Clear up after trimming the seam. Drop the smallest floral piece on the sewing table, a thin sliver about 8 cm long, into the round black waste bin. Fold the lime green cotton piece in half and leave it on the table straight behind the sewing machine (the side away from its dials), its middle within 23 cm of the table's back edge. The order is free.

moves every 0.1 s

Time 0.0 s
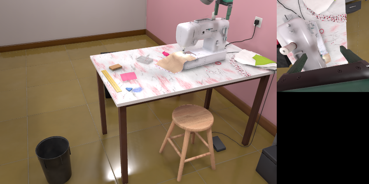C532 R634611658500600500536500407110e588559584

R500500500500500500493
R498503493500499500500
R495508482500497500480
R490516468499495500500
R485524459499493499488
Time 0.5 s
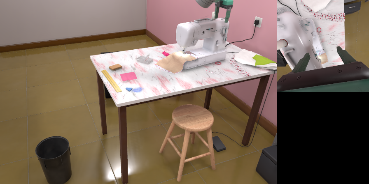C532 R632614651500600500539500408090e585561579

R481529456499491499500e473517462
R478533458499491500500e471516464
R477537461499491500500e469515468
R475540465499491500500e468514472
R474542468499491499500e469512475
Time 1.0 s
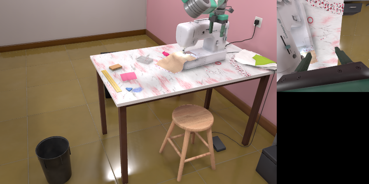C532 R620634629502600498555498416078e570570561

R474543472498491499500
R473544476499492499500
R472546478499492500500
R472546479499491500500
R473544481499491499500
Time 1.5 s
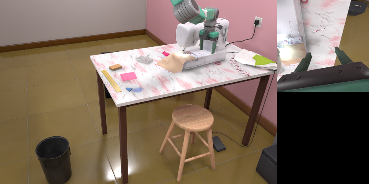C532 R606657617503600497567496426078e556574552

R477536484499493499500
R483526488499495500500
R491515493
hold
hold
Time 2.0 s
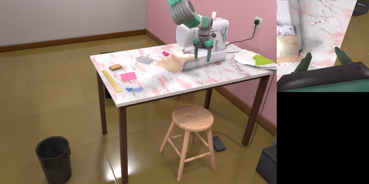C532 R600666613504600496571495430078e551575550

R500500500
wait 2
B505500500
B512500500
B520500500
B528500500
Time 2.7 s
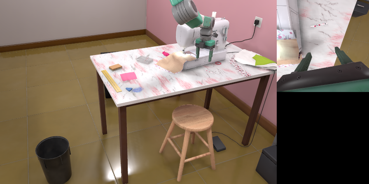C532 R604667614504600496571495430078e555575551

B536500500
B543500500
B549500500
B554500500
B558500501
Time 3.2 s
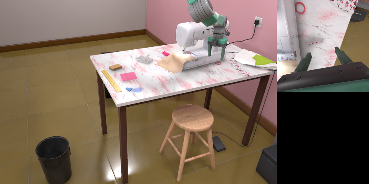C532 R627667623504600496571495430078e578575560

B563500501
B566500500
B569500500
B570500500
B570500500
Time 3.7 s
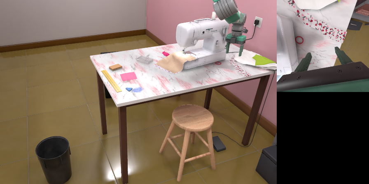C532 R661667637504600496571495430078e612575573

B569500500
B568500500
B566500500
B563500501
B559500501
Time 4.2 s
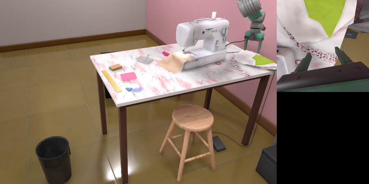C532 R693667649504600496571495430078e647575587

B553500500
B547500500
B541500500
B534500500
B527500500
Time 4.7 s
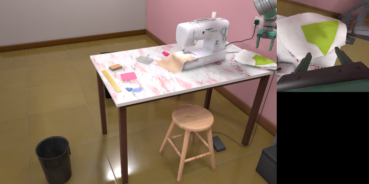C532 R719666659504600496571495430078e670575596

B519500500
R500500500 B511500500
hold
hold
hold
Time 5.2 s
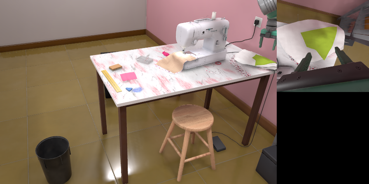C532 R724666661504600496571495430078e675575598

hold
hold
Re505497498
Re519486495
Re533475493
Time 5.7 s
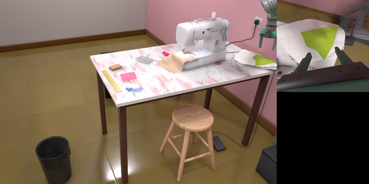C532 R724667661504600496571494430078e678573597

Re540469495
Re541467499
Re540467503
Re539467508
Re527477507
